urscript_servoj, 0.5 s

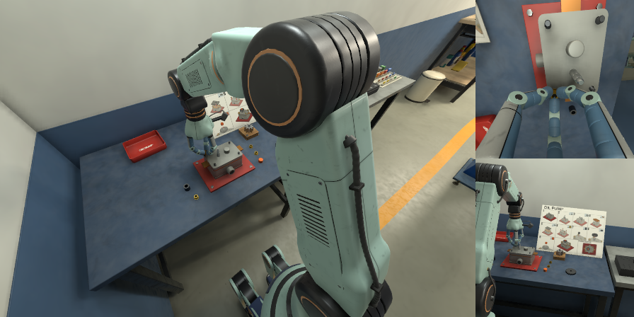R joints -4 15 91 -3 65 -140, 474 28 94, -4 -3 -100, -82 57 2, 7, tips 0 -12 146, 10 6 145, -10 5 145. Torso joints 157. Camera 47 167 554, 55 -36 -76, -55 -84 0
servoj([-0.0768, 0.2621, 1.5945, -0.0499, 1.1333, -2.4410])
rq_move(242)
set_thumb([0.000, -0.012, 0.146])
set_index([0.010, 0.006, 0.145])
set_middle([-0.010, 0.005, 0.145])
set_torso([0.157])

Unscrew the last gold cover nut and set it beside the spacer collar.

servoj([-0.0755, 0.2533, 1.5802, -0.0479, 1.1562, -2.1155])
rq_move(238)
set_thumb([0.000, -0.014, 0.146])
set_index([0.012, 0.007, 0.146])
set_middle([-0.012, 0.006, 0.145])
